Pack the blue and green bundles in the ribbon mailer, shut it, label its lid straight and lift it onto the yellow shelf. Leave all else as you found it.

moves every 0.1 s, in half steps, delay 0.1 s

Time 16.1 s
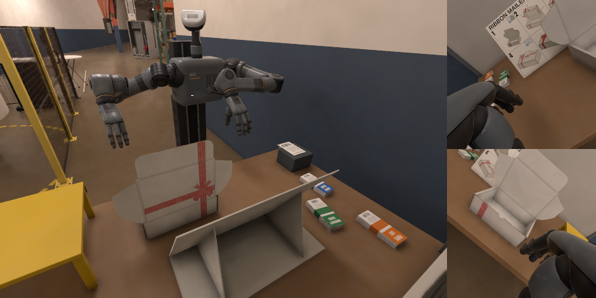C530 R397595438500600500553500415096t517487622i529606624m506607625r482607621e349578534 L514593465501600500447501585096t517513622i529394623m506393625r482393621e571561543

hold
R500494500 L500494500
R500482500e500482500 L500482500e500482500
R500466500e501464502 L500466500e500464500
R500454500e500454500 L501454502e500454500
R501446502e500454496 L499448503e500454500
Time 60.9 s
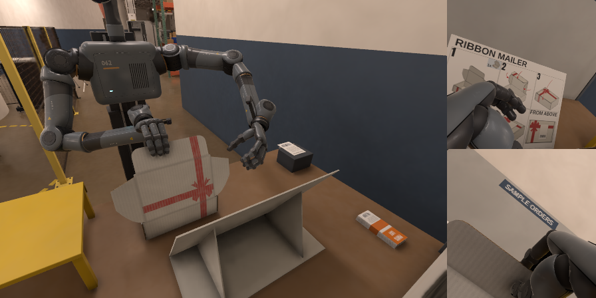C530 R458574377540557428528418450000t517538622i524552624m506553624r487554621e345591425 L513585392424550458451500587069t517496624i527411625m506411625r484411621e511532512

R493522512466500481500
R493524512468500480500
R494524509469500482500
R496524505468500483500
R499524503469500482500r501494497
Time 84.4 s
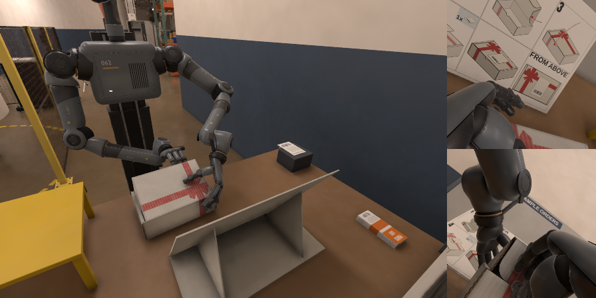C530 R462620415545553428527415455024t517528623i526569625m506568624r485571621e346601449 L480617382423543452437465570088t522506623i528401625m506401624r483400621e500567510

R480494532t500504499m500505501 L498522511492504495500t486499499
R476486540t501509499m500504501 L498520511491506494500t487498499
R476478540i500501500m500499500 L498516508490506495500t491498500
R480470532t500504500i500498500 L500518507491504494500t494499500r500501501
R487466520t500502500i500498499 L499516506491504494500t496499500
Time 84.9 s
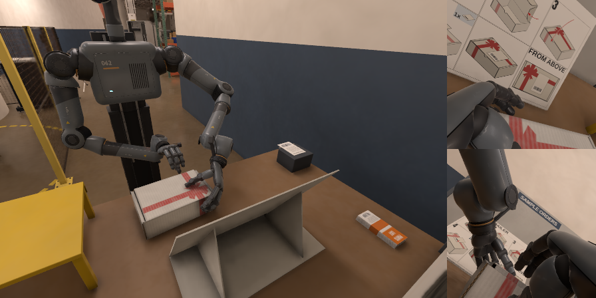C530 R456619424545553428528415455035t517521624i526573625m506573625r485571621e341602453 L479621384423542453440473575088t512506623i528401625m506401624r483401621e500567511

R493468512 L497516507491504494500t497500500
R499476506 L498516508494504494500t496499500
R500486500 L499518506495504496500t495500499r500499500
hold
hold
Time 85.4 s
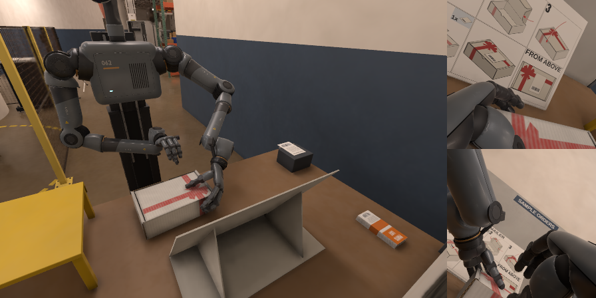C530 R454612427545553428528415455032t517523624i526571624m506571625r485571621e338602455 L479622385423542452441480578088t518505624i528401625m506401624r483402621e501565510

R500500500 L498514504
Lt491500499
R497498495501498502500t500503500i500498500m500496500r500497500 L499508503t494497499i500504500m500503500r500499500
R484492475504490507500t500505500i500496500m500494500r500495500 L504484507t497492500i499509500m500509500
R467484452506482513500t500505500m500494500e437484455 L513454509t498488500i499513500m500512500
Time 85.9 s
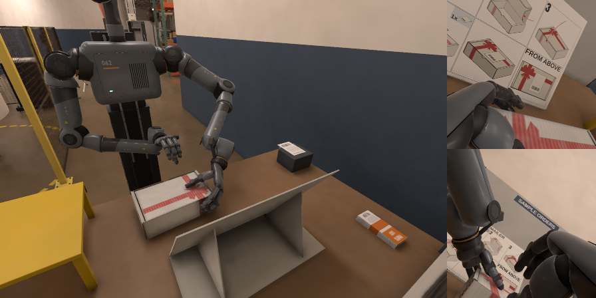C530 R454611426545554429529416454029t517524624i526570624m506569625r485569621e338602455 L479622385422542453442480579085t518504623i528404625m506402624r483400621e501564509

R451476432509472518500t500505500i500496500m500494500r500495500 L525424513496498493500t500494500i500502500m500502500r500499500
R443470418511466521500t500504500i500496500m500494500r500495500 L534412523495498489500t501491500i500504500m500502500r500501500
R440466415512464523500t500505500i500496501m500494500r500495500 L546430546495496477500t500499500i500503500m500502500
R445468414512464523500t500505499i500496500m500494499r500495500e412418414 L560456564492492465500t500497500i500505500m500505500r501507500
R455474412512462526500t500505500i499495500m500494500r500495500e428398399 L566474577489490457500m500505500r501511500
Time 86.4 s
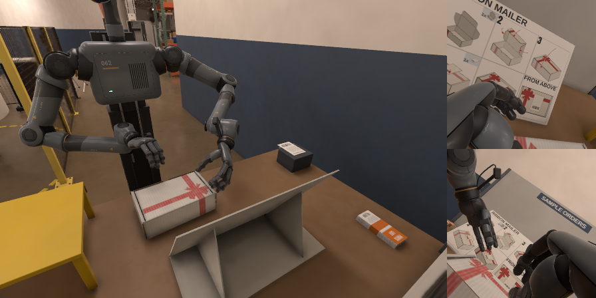C530 R440605406550570449557429459014t517532624i525564625m506559625r486561621e315592439 L489605393431551449437491577064t517493624i527414625m506411625r483401621e504560522

R466482410513462527500t500504500i499494500m500494500r500495500e447380396 L567480578490490454500t500492500i500504500m500501500r501513500
R476488411515464526500t500503500i499495500m500495500r500495500e470368398 L566484577490490454500t500499500i500501500m500502500r500500499
R482492409513464525500t500505500i499494500r500495500e493362404 L565484575488490455500t500495500i500503500m500502500r500501500
R487494418512468523500i499494500m500498500r500495500e505372423 L557488566490492462500t500503500i500499500m500501500r500503500
R491494430512474518500t500505500i500495500m500499500 L550490556493492467500
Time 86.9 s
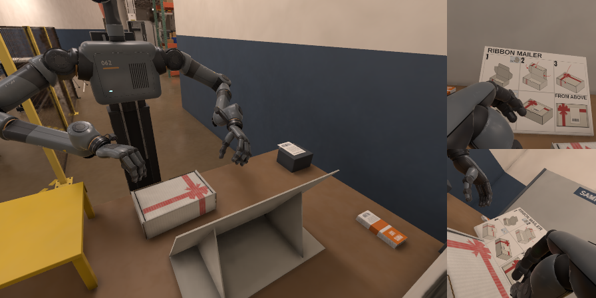C530 R432601382545586476584450477000t517538624i524556625m506552625r487554621e303560411 L508599414462569438433526570055t517488624i527417625m506415625r484410621e497564547

R490498437511476517500t500502500i500497499m500499500 L545492552492492469500t500503500
R492498439509476518500t501508497i500494497m500497498 L542492551493494471500
R492496439509478518500t501513495i499491496m500496498 L543494548494494473500r500501500
R492494439508478516500t502516494i499490496m500496498e565412468 L545496547493494474500
R492496443508480516500t501506498i500495498m500499499 L552500559493494471500
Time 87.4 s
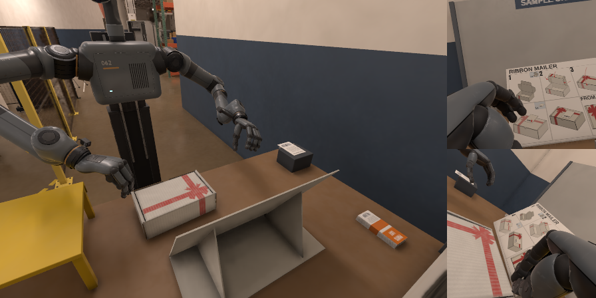C530 R429600365534594493594465494000t517542623i524552624m506550624r487551621e314529397 L521597428487573433440548564059t517491624i527416625m506415625r484415621e488569559

R492498450508480516500t501502500i500497500m500499500 L562502570493492467500
R497496469504486509500t500501499i500498499m500499500 L569506577492492469500
Rm500499500 L571512578492492472500
R500500500501500502500t500502499i500498499 L571516578494494475500
L570520576495494477500
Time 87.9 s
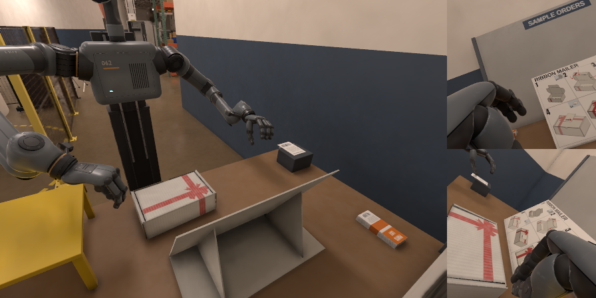C530 R428600357526597501596474504000t516539623i524550625m506550624r487551621e325520393 L540598447512569428452567556059t517491624i527416625m506415625r484415621e476574568

L570524576496494479500
L571524573495494482500
L572522575495494482500
L570522576494496480500
L570522576496496479500
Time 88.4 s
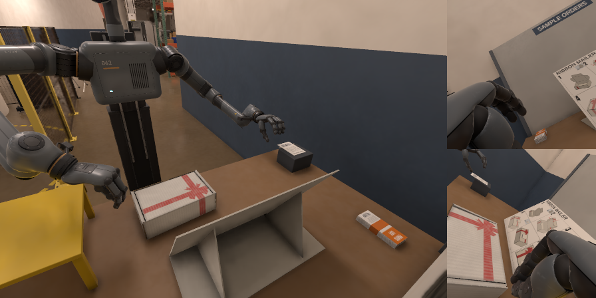C530 R428600357526597501597474504000t516539623i524549624m506550624r487551621e326519393 L560604468528562426464578552059t517491624i527416625m506415625r484415621e472576569

Rt501503499 L568524573497494481500
L558520560497494485500
Ri500502500 L545514547497496488500
Ri500502500 L526506526
Rt500504499i500502500 L508502509
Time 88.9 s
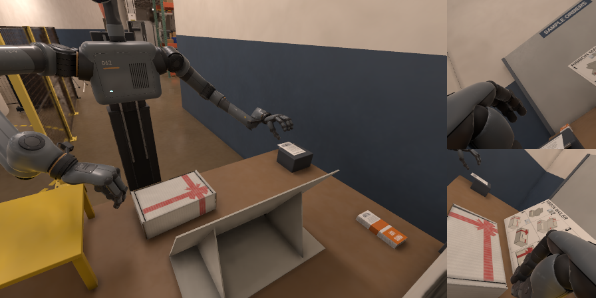C530 R428600357526597501597474504000t516539623i524549624m506550624r487551621e326519393 L575609485539554426474584548059t517491624i527416625m506415625r484415621e475578564

Ri500502500
Ri500502500
Ri500502500
Rt501503499i500502500
Ri500502500
Ri500502500
Ri500502500
Ri500502500
Ri500502500
Ri500502500
Ri500502500
Ri500502500
Ri500502500 L500504500t500497500i500503500m500503500r500503500
L503514493t500495500i500505500m500505500r500505500
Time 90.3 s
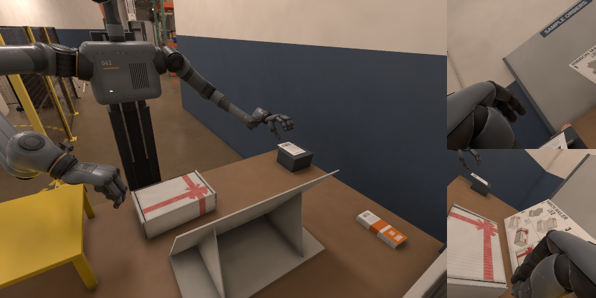C530 R428600357526597501597474504000t516539623i524549624m506550624r487551621e326519393 L575609485539555426474584548059t517491624i527416625m506415625r484415621e476578564

L504524488m500505500
L505528485t500496500i500505500m500505500r500505500
L505528482500498500500t500496500i500505500m500505500r500505500
Ri500503500 L506522484t500496500i500505500m500505500r500505500
Ri500503500 L506516484t500496500i500505500m500505500r500505500
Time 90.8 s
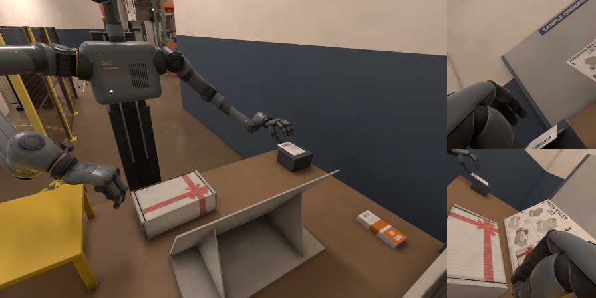C530 R428600357526597501597474504000t516539623i524549624m506550624r487551621e326519393 L577615482539554426474584548046t517485624i526423625m506422625r485422621e477580558

Ri500503500 L508512483t500496500i500505500m500505500r500505500
Rt500503499i500502500 L509508485t500496500i500505500m500505500r500505500
Ri500502500 L507506486t500496500i500505500m500505500r500506500
L506506487t500495500i500505500m500505500r500506500
Ri500502500 L502504496t500495500i500505500m500505500r501506500
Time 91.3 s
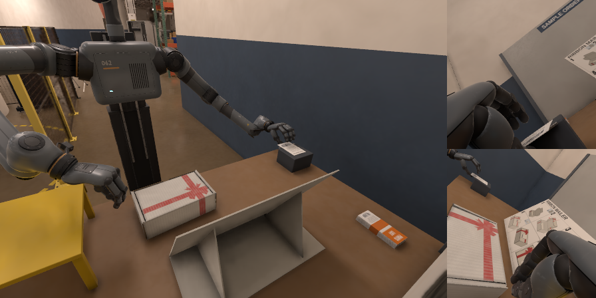C530 R428600357526597501597474504000t516539623i524549625m506550624r487551621e326519393 L579618478539554426474584548033t517479624i526431625m506430625r485430621e480582553

Ri500502500 Lt500495500i500505500m500505500r501506500
L498500504t500495500i500505500m500505500r501506500
Lt500495500i500505500m500505500r501506500
L498500504t500495500i500505500m500505500r501506500
Lt500495500i500505500m500505500r501506500
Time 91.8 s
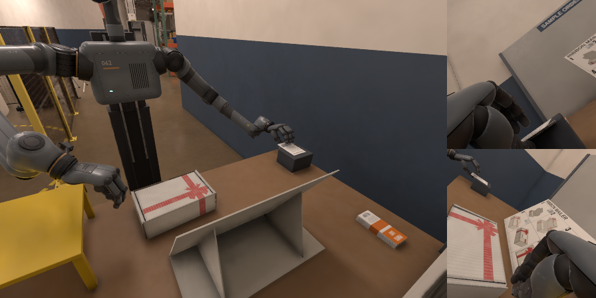C530 R428600357526597501597474504000t516539623i524549624m506550624r487551621e326519393 L579619478539555426474584548018t517472624i525438625m506438625r486440621e480582552

L498500504t500495500i499505500m500505500r501506500
Lt500494500i499506500m500505500r500505499
L498500504t500494500i499506500m500505500
Lt500494500m500505500r500502500
L499500503t500494500
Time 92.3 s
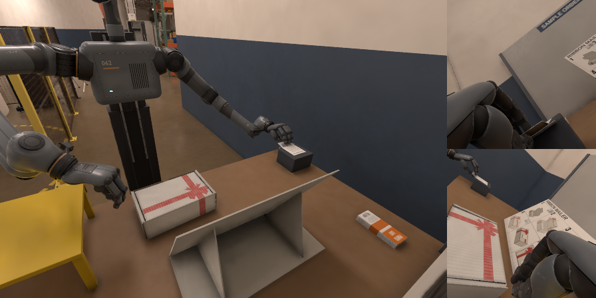C530 R428600357526597501597474504000t516539623i524549624m506550624r487551621e326519393 L578619478539554426474584548002t517464624i524446625m506446625r487448621e480582553

L499500503t500496499i500504499m500501499r500504500
Lt501490496i499507497m500503498r500502499
L500494500t502485494i499510496m500505497r500504498
L501476497t502484494i499510496
L501456494t502484494i499510496m500505498
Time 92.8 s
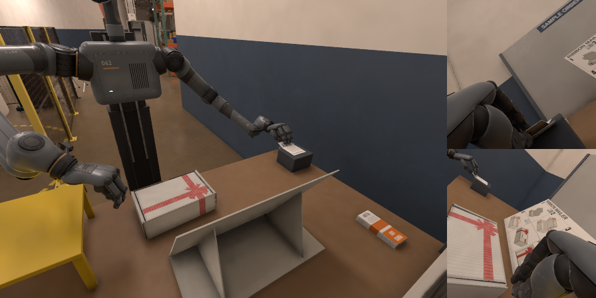C530 R428600357526597501597474504000t516539623i524549624m506550624r487551621e326519393 L578618478539554426474584548000t517461624i524449625m506448625r487449621e479582554

L498442489503500501500r500501500
L490436485507500503500
L464434471515498509500
L440434458526496514500
L423438450530494517500
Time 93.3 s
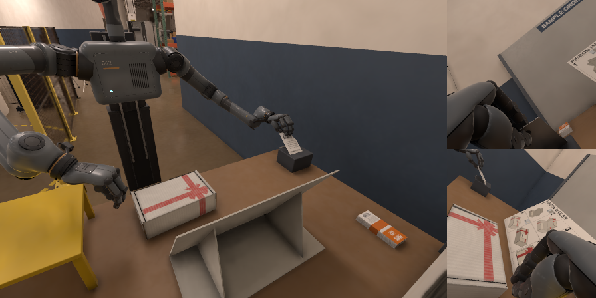C530 R428600357526597501597474504000t516539623i524549624m506550624r487551621e326519393 L576604474538560430471580553000t517460623i524449625m506447625r487451620e478576563

L415444445528494518500
L410460441521496515500
L409474437515498509500
L411486436509500503500
L411492436504500502500e502512489
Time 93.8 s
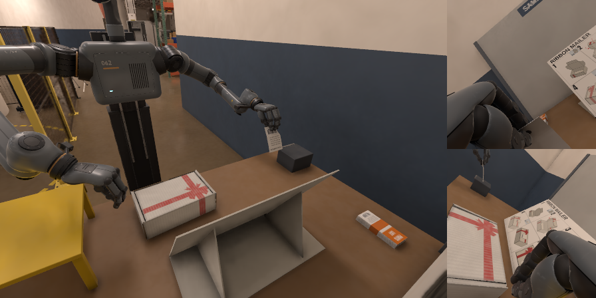C530 R428600357526597501597474504000t516539623i524549624m506550624r487551621e326519393 L552591460532579448458562567000t517460623i524449625m506447625r487451620e480561575

L408496435
L408498435501502502500
L410498434503502501500
L410498434503500501500
L410496434503500501500e515534453
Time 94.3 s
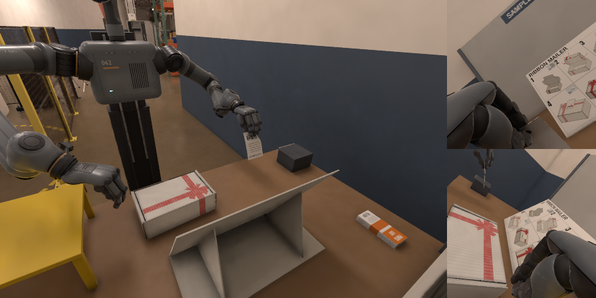C530 R428600357526597501597474504000t516539623i524549624m506550624r487551621e326519393 L528590442531581450458559568000t517460623i524449625m506447625r487451620e480568569

L410496434504502502500e519532445
L410498434e514538436
L408498435e506544427
L408496435501500502500t503486495m500506497r500501500e499546420
L408496435e493544412
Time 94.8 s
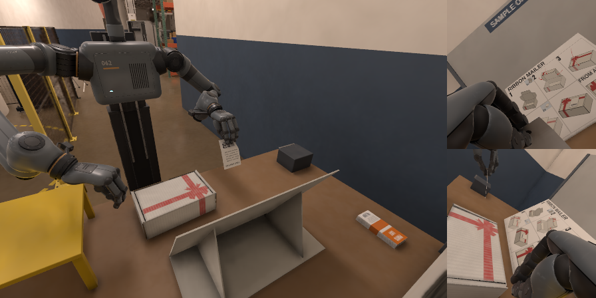C530 R428600357526597501597474504000t516539623i524549624m506550624r487551621e326519393 L503590424531582451457558569000t517460623i524449625m506447625r487451620e483579552

L410498434504500502500
L410498434
L410498434
L411500436e470526412
L413510439488500493500e465520430
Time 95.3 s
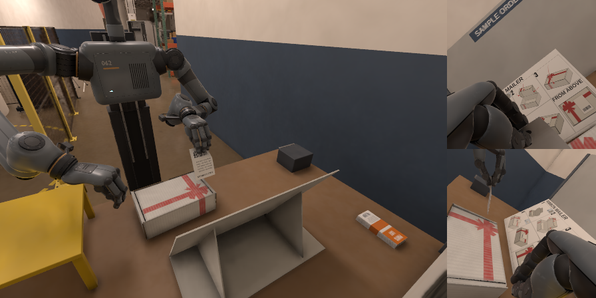C530 R428600357526597501597474504000t516539623i524549624m506550624r487551621e326519393 L479589405530583453455556570000t517460623i524449625m506448625r487452620e478591527

Ri500503500 L417522444476500485500e458520453
Ri500503500 L426532452465500479500e461518473
Ri500503500 L436538460462502477500e472512478
Ri500502500 L449536469466502481500e481506479
Ri500502500 L464526478475502487500
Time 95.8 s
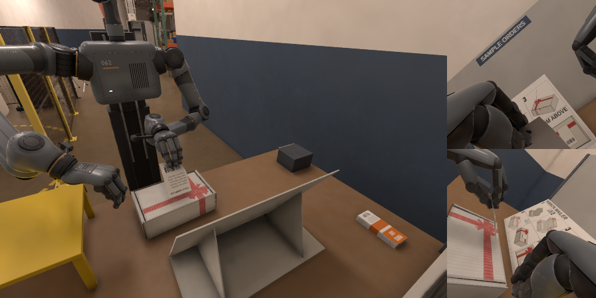C530 R428600357526597501597474504000t516539623i524549625m506550624r487551621e326519393 L457595390542565436465576555000t517460623i524449625m506448625r487452620e469596514

L482514488488502493500
hold
hold
hold
hold
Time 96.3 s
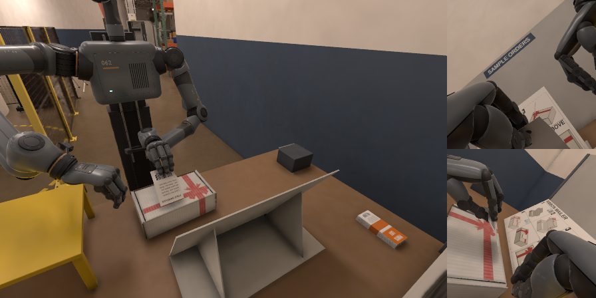C530 R428600357526597501597474504000t516539623i524549624m506550624r487551621e326519393 L453598387545555429471584546000t517460623i524449625m506448625r487452620e467596511

hold
L499498503
hold
hold
hold
L503512501497496502500
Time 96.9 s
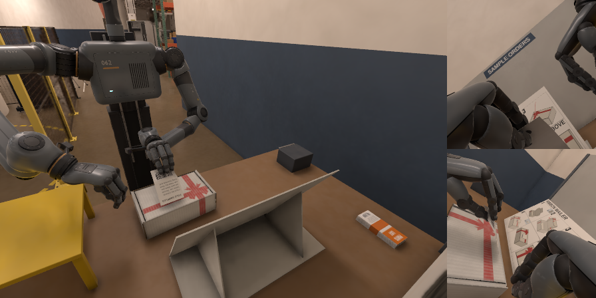C530 R428600357526597501597474504000t516539623i524549624m506550624r487551621e326519393 L453598387545555429471584547000t517460623i524449625m506448625r487452620e467596511

L502522503495494503500
L497530509
L493532514
L490532518499498498500
L489528516
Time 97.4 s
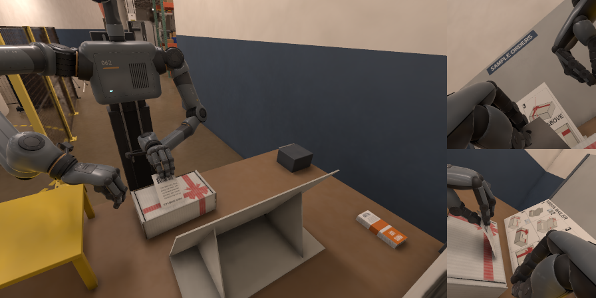C530 R428600357526597501597474504000t516539623i524549624m506550624r487551621e326519393 L452604389546554429469584544000t517460623i524449625m506448625r487452620e465597512

L492518510
hold
hold
hold
R522508512 L499506503
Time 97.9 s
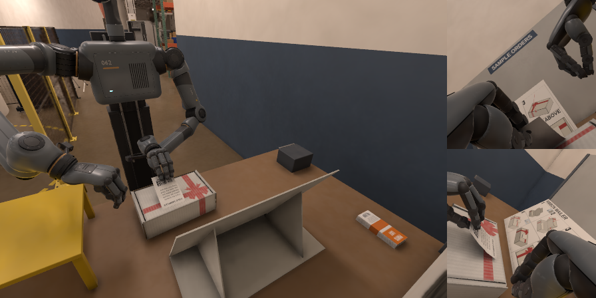C530 R428600357526597501597474504000t516539623i524549624m506550624r487551621e326519393 L450608391547553429469585543000t517460623i524449625m506448625r487452620e465597513

R548514526 L499514506497500499500
R569520537 L499520506
R582524542 L499520506
R586526545 L498520504
R585526543 L496520505499500498500
